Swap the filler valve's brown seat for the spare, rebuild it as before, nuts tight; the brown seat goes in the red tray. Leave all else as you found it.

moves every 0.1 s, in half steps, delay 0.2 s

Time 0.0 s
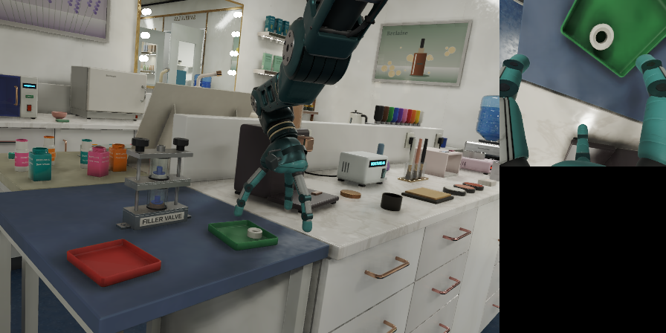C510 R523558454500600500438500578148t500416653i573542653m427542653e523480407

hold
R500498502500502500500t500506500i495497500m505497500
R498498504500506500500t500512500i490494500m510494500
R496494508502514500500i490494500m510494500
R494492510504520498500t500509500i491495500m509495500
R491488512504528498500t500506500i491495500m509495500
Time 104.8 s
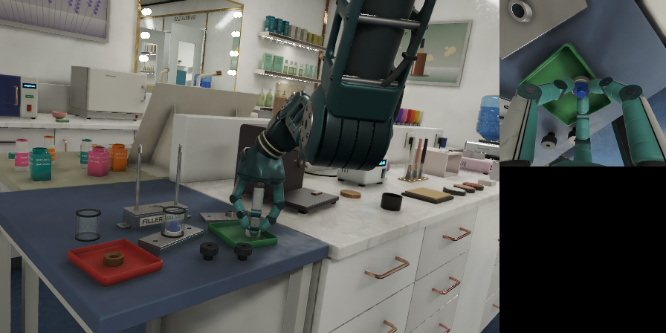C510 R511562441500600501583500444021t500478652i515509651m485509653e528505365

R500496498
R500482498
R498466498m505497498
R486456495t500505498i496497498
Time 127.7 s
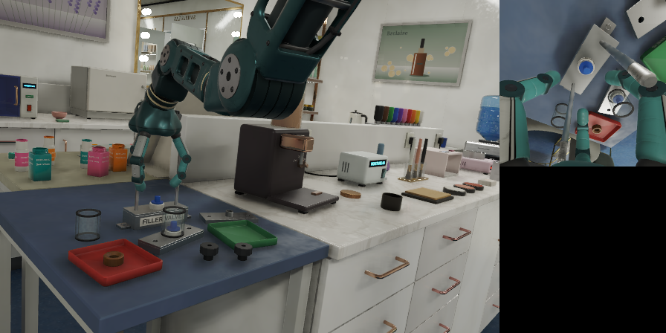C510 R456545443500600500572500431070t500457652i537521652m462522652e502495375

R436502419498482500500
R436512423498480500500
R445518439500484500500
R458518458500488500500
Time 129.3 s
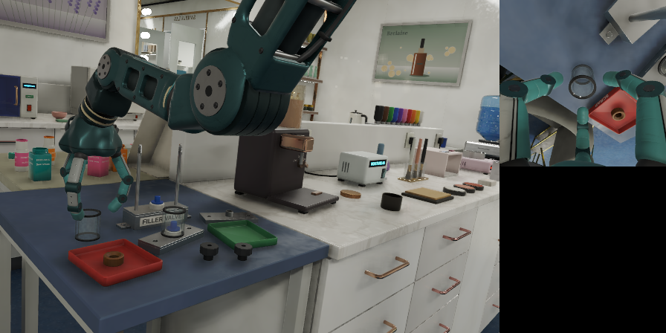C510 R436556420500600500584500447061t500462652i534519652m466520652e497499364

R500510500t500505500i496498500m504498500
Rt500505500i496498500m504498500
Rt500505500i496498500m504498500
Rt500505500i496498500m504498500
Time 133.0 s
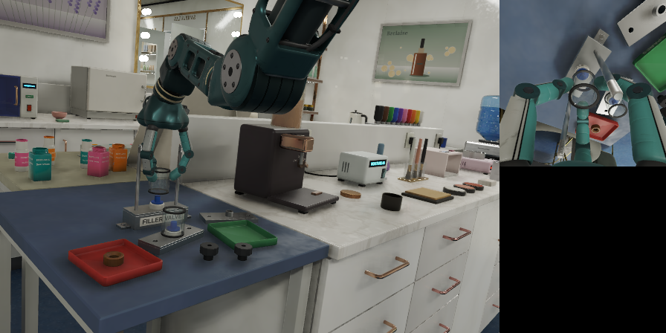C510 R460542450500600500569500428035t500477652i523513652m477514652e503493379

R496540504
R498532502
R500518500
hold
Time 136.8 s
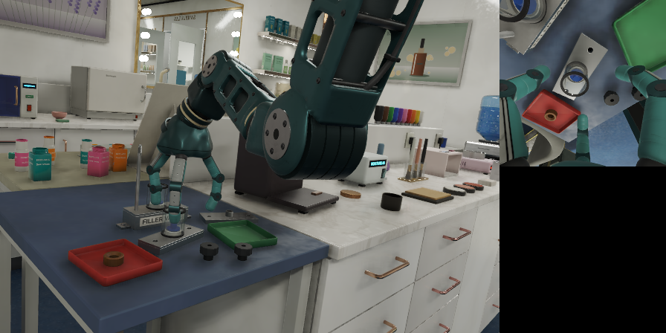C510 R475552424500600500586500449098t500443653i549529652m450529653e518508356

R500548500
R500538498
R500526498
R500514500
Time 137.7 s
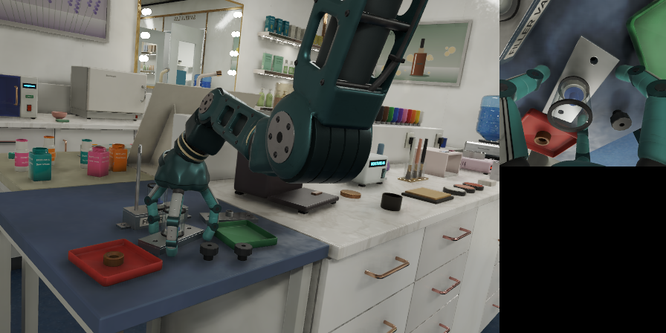C510 R475565424500600500586500449098t500443653i549529652m450529652e518508355

Rt500511500i490494500m511494500
Rt500511500i490494500m510494500
Rt500511500i490494500m510494500
Rt500502499i497498499m503498499
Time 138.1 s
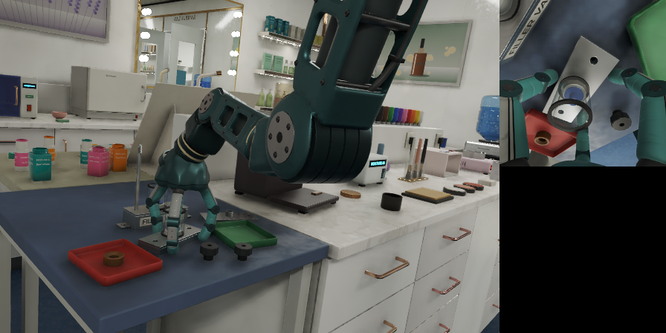C510 R475565424500600500586500449073t500456653i539522653m461523652e518508355

Rt500512497i486492496m514492496
Rt500524492i472484488m528484489
Rt500533488i464479482m536479483
Rt500533487i468481484m531482485
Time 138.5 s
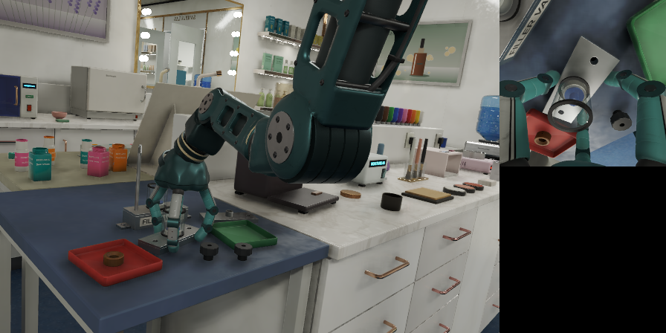C510 R475565424500600500586500449062t500457652i532519651m467519651e518508355

Rt500539485i471482485m530482484
Rt500538486i473483486m525484487
Ri474483486m525484487
Ri475482486m524483487
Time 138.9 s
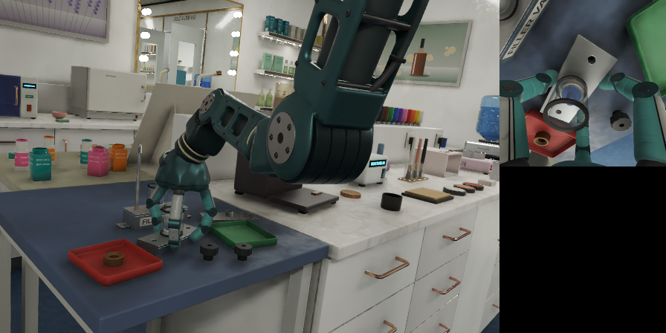C510 R475565424500600500586500449054t500455652i527515650m473515650e519508355

Ri475481486m524482487
Ri476481486m523482487
Ri476480486m523481487
Ri476479486m523481487
Ri477479486m522480487
R500498500i477478486m522480487
Ri478478486m521479487
Ri478478486m521479487
R500494502i478478487m520479488
R500490502t500539486i479477487m520479488
R500478502i479477487m520479488
R500464500i480477487m519478488
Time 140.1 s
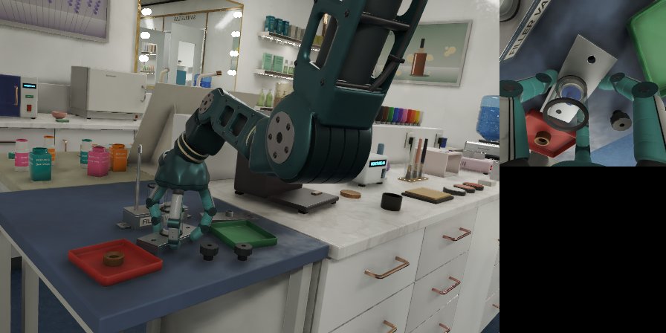C510 R475565424500600500586500449054t500455652i527515650m474515650e518508355

R500446500i480477487m519478488
R500428500i481476487m518478488
R498414504500502500500i481476488m518478489
R496410508500504500500i481476488m517478489
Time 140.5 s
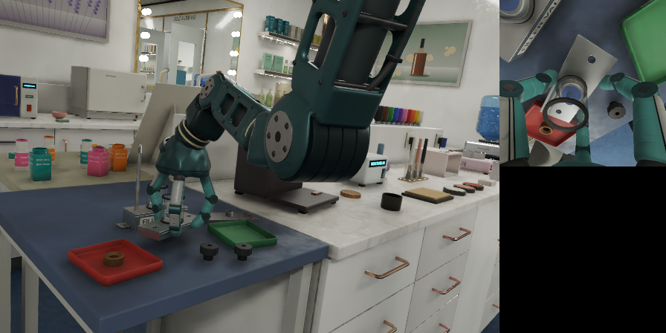C510 R475555424500600500586500449054t500455652i527515650m473515650e518508356

R491408512500508500500i482476488m517477489
R489408518500510500500i482476488m516477489
R487410523500512500500i483475488m516477490
R485418529500514502500i483475488m515477489
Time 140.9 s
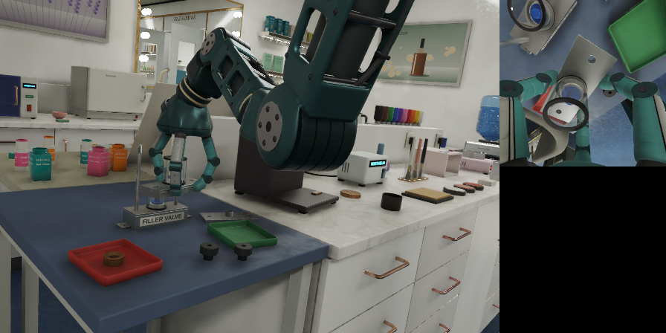C510 R474537427501600500583499445054t500455652i527515650m473515650e515505362

R480428535500516502500i484475488m515477489
R478436541500518500500i484475488m514476489
R476448545500516500500t500539485i485474488m514476490
R474462547502514500500i485474488m513476490
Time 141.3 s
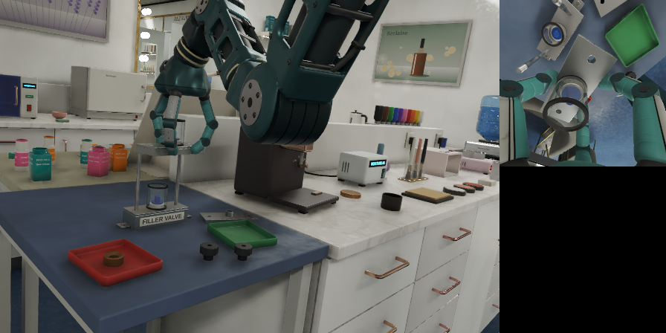C510 R470522434501600499576499436055t500455652i527515650m473515650e509499372

R474478547502510500500i485474489m513476490
R476488541502508502500i485475489m513475490
R482502533502506502500i485475489m513475490
R487514523i485475489m513475490
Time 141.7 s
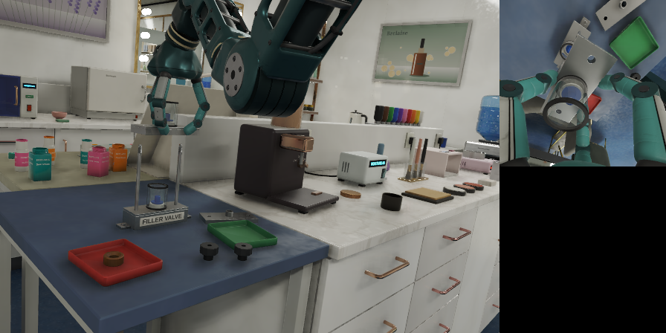C510 R464518444501600499571499429055t500455652i527515650m473515650e504492380

R491516514502502500500i485475489m513475490
Ri485475489m512475490
R500496500i485475489m512475490
Ri485475489m512475490
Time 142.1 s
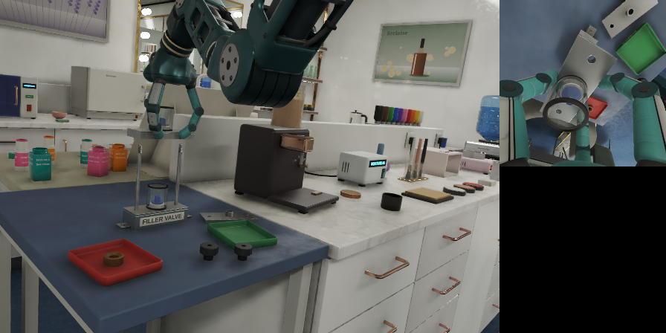C510 R462521447501600500570499428055t500455652i527515650m473515650e503491381

Ri485475489m512475490
Ri485475489m512475490
R502496498i485475489m512475490
Ri485475489m512475490
Ri485475489m512475490
R502494498i485475489m512475490
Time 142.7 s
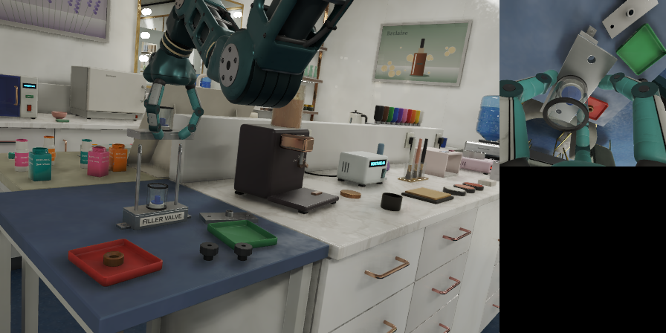C510 R462521447501600500570500428055t500455652i527515650m473515650e503491381

Ri485475489m512475490
Ri485475489m512475490
R500496498i485475489m512475490
R500506496i485475489m512475490
R500516496i485475489m512475490
R502520496i485475489m512475490
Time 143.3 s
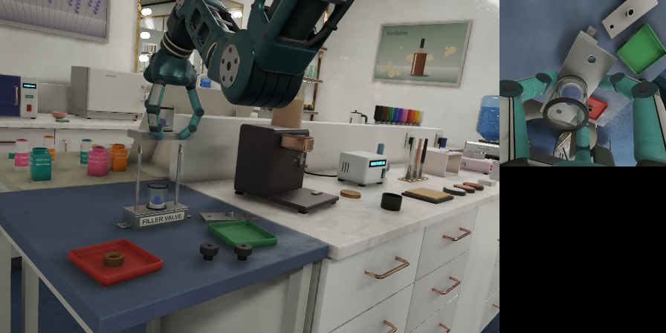C510 R462522447501600500569500428055t500455652i527515650m473515650e503491381

R502516498500502502500i485475489m512475491
R502510498i485475489m512475491
Ri485475489m512475491
Ri485475489m512475490
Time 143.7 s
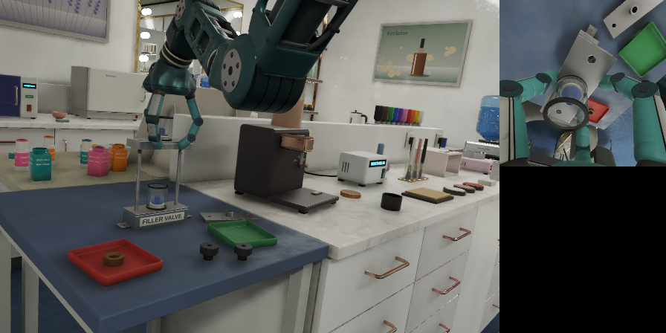C510 R463527447500600500569500427055t500455652i527516650m473515650e504492380

Ri485475489m512475490
Ri485475489m512475491
R500502498i485475489m512475491
R500510498i485475489m512475491
R502514498i485475489m512475491
R502512498i485475489m512475491
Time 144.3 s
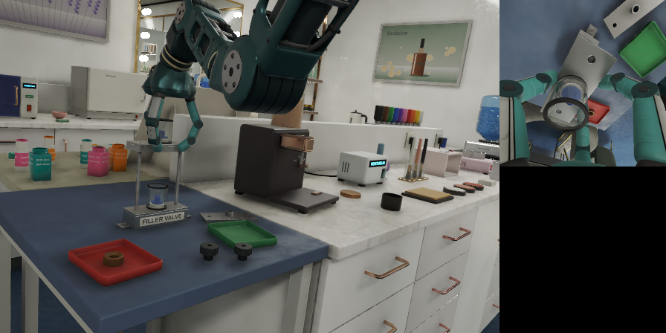C510 R462528447500600500569500428055t500455652i527516650m473515650e504493379

R502510498i485475489m512475491
Ri485475489m512475490
Ri485475489m512475490
Ri485475489m512475490
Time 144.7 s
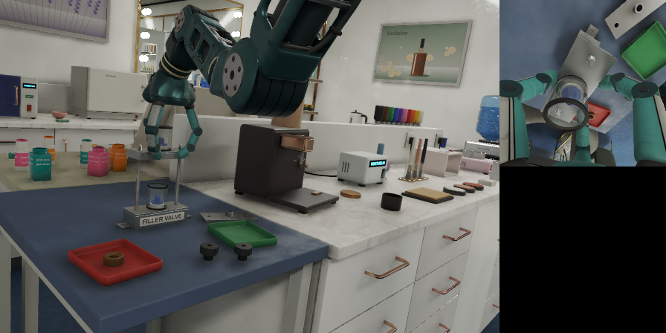C510 R463531447500600500569500428055t500455652i527516650m473515650e504493379

R500496498i485475489m512475490
R500510498i485475489m512475490
R502524498i485475489m512475490
R502536498i485475489m512475490
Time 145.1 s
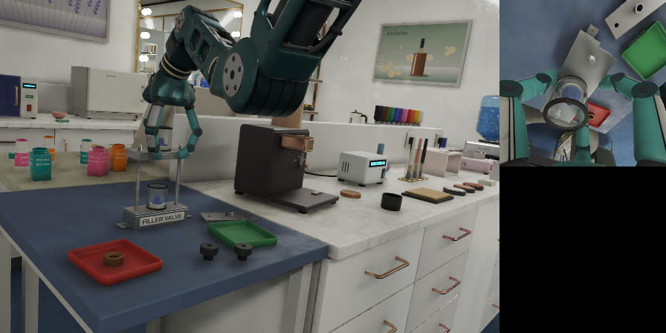C510 R462532447500600500569500428055t500455652i527516650m473515650e504494378

R502540498i485475489m512475490
R500538498i485475489m512475490
R500534498t500538486i470483483m530483483
R500526498
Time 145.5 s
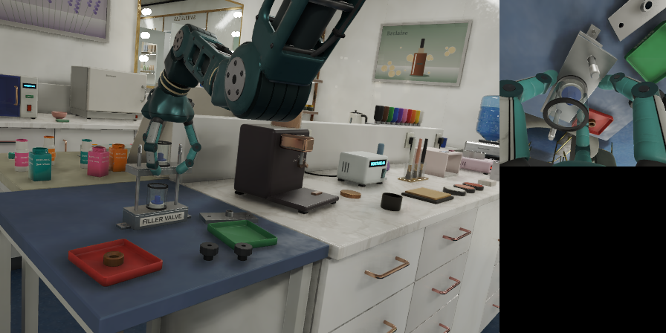C510 R463540447500600500569500428055t500455652i527515650m473515650e505495377

R502516498
R502504500
R500498500i474485484m527484484
R500498498
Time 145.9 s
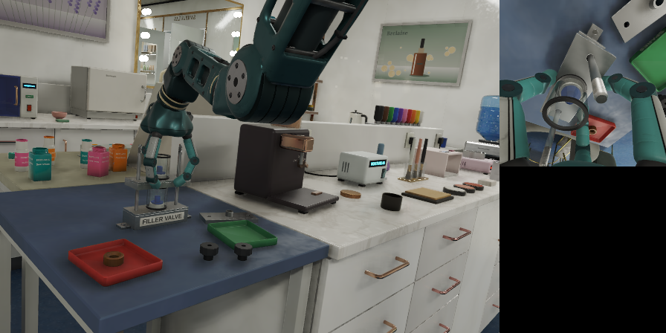C510 R463545447500600500569500428052t500454652i524514650m475514650e506496376

hold
R500502498t500531491i480488489m521487489
Rt500511498i493496497m507495497
R500504500t500499500i501500500m499500500
Rt500499500i501501500
